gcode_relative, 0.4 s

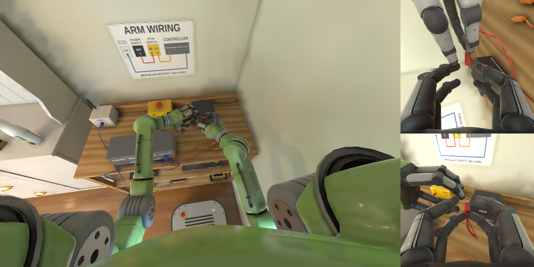R 515 -86 205, 88 34 -32, 36 -93 0, 28, tips 18 -22 146, 18 22 147, -18 9 147, -18 -9 147. L 550 -44 197, 41 -83 -37, -13 35 -93, 27, tips 18 22 147, 18 -21 146, -18 -21 146, -18 21 147. Base. Camera 101 -10 732, 53 -7 -85, -14 -99 0

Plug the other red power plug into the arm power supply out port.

T1 G91 G1 X22.2 Y-16.9 Z-64.2 A-0.4 B0.7 C-11.5 S28.3
T2 G91 G1 X-1.8 Y45.7 Z35.1 A-0.1 B0.5 C0.2 S26.9
